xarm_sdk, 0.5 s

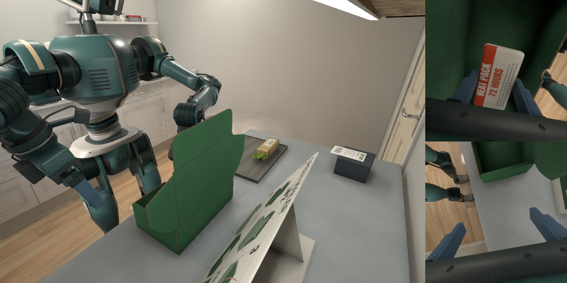R 423 -316 230, 2 31 -95, 100 -2 2, 110. L 476 -39 109, 0 -1 -100, -100 -1 0, 58. Base. Camera 853 -456 517, -52 73 -45, 82 58 -1
right.set_servo_cartesian([423.0, -315.9, 230.5, 179.0, -18.0, 89.4])
right.set_gripper_position(850)
left.set_servo_cartesian([476.0, -39.3, 108.7, 180.0, -0.4, -89.7])
left.set_gripper_position(445)
base.move(0.0, 0.0, 0.0)

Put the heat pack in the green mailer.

right.set_servo_cartesian([423.3, -315.9, 230.3, 179.0, -18.0, 89.4])
left.set_servo_cartesian([475.3, -39.0, 30.6, 180.0, -0.5, -89.7])
left.set_gripper_position(424)
base.move(-0.1, 0.1, 0.0)
